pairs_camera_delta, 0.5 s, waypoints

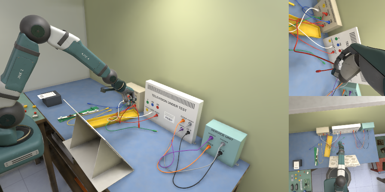R -67 57 1053, 31 92 23, 46 -36 81, 0, tips 18 40 107, 20 53 109, 7 45 63. Base. Camera 720, 5 -90 -43

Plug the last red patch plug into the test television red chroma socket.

position x=+34 y=+34 z=+1 rotation rx=-0.8 ry=+2.1 rz=-0.3 thumb thumb_x=+0 thumb_y=+3 thumb_z=-2 index index_x=+0 index_y=-4 index_z=-3 middle middle_x=+0 middle_y=-1 middle_z=+2
